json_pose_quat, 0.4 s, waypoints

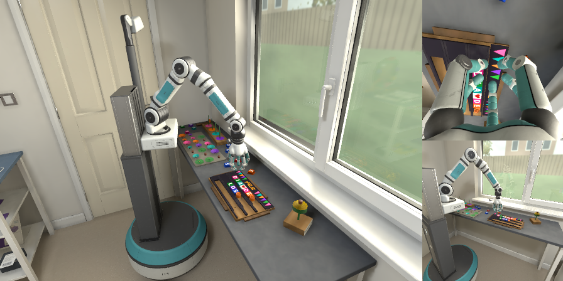R 505 -255 71, 0 -1 -100, 85 -52 0, 39, tips 0 -27 147, 26 -8 147, 16 22 146, -16 22 147, -26 -8 147. Base. Camera 274 -1388 776, 7 90 -42, 99 -10 -6
{"arm": {"position": [0.505, -0.255, 0.071], "rotation": [0.004, 0.873, 0.488, -0.003], "gripper": 0.039, "thumb": [0.000, -0.027, 0.147], "index": [0.026, -0.008, 0.147], "middle": [0.016, 0.022, 0.146], "ring": [-0.016, 0.022, 0.147], "little": [-0.026, -0.008, 0.147]}, "base": [0.000, 0.000, 0.000]}

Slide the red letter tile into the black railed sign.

{"arm": {"position": [0.538, -0.093, 0.050], "rotation": [0.003, 0.934, 0.357, -0.002], "thumb": [0.000, -0.028, 0.147], "little": [-0.027, -0.008, 0.146]}}
